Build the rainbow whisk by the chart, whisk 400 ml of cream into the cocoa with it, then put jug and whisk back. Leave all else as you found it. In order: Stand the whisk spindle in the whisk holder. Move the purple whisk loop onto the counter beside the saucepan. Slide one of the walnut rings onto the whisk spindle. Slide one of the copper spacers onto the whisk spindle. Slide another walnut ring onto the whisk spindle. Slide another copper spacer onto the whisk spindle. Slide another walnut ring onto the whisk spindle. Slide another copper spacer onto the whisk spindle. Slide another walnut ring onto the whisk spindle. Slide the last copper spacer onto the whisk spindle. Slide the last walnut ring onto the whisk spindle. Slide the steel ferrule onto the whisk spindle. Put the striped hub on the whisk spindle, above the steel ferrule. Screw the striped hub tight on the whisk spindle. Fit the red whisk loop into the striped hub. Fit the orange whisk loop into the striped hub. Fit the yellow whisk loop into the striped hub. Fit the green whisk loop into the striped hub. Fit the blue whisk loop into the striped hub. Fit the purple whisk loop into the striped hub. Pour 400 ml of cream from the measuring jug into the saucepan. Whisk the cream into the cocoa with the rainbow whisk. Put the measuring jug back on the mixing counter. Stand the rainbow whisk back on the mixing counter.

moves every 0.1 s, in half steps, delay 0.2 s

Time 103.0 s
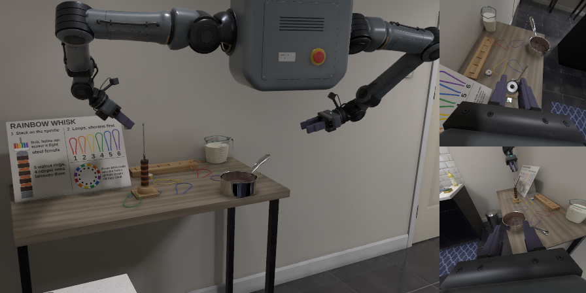C515 R583594665407529478475493597043e682512638 L423584636564568535548500413026e405495547

L506494497
L501500499
hold
L503500503
L518500510
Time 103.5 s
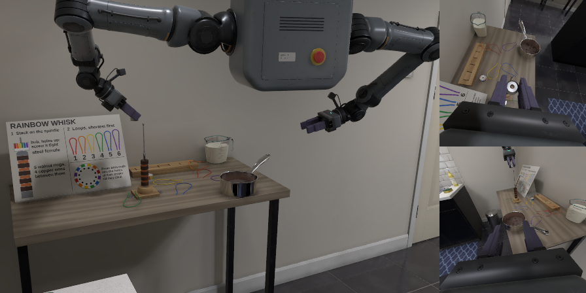C515 R583594665407529478475493597043e682512638 L427580634566568533545500410026e405492547

L534502517
L532506519499500501500
L523510514
L513518507
L504524501
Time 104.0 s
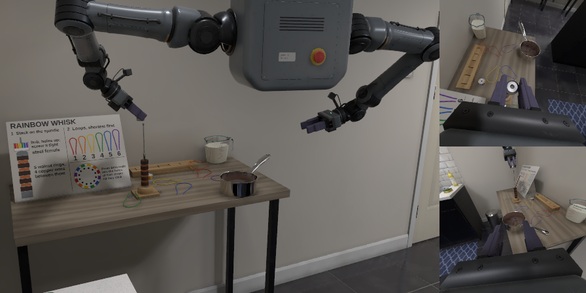C515 R583594665407529478475493597043e682512638 L433581638566568532544500410026e404496548

L500534500
L499546499
L500566500
L500584500
L500590500
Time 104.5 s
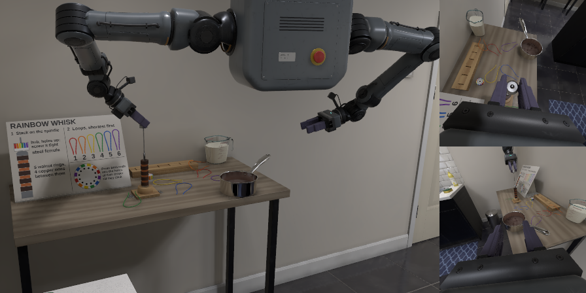C515 R583594665407529478475493597043e682512638 L434590638566568532544500410026e404506550

L500584500
L500568500
L499552501
L499540499
L500532500501500501517
